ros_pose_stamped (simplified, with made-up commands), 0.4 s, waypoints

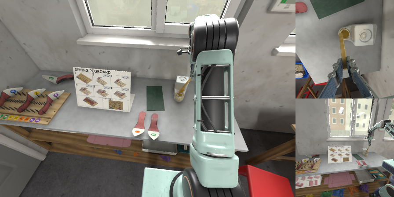R 654 -85 269, 2 -21 -98, 100 3 1, 13. Base. Head 6 49. Camera -2 143 762, 66 7 -75, 10 -99 0
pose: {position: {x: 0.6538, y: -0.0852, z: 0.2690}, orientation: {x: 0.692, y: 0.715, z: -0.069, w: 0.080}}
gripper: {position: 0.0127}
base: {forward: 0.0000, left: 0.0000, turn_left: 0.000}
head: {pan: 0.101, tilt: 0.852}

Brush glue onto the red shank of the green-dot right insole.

pose: {position: {x: 0.5985, y: -0.1111, z: 0.2345}, orientation: {x: 0.699, y: 0.714, z: 0.040, w: -0.029}}
gripper: {position: 0.0086}
base: {forward: 0.0000, left: 0.0002, turn_left: 0.000}
head: {pan: 0.098, tilt: 0.850}
